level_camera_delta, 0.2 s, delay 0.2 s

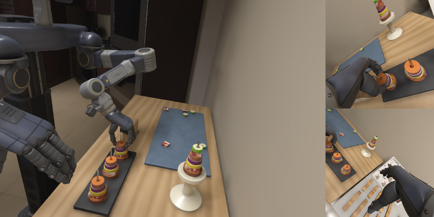R -199 269 268, 0 100 1, 98 0 18, 96, tips 15 -12 123, 21 106 124, 4 106 125, -13 107 122, -28 104 102. L -106 460 634, 0 100 0, -100 0 -1, 31, tips 15 -22 124, 24 -68 125, 6 -68 126, -10 -42 58, -21 -42 52. Base. Camera 542, 5 42 91, 99 -12 0

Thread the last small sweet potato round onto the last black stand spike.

R500500500500500500500 L499501500500500500485t500495499i500502499m500503499r500500500l500500500 B500500500
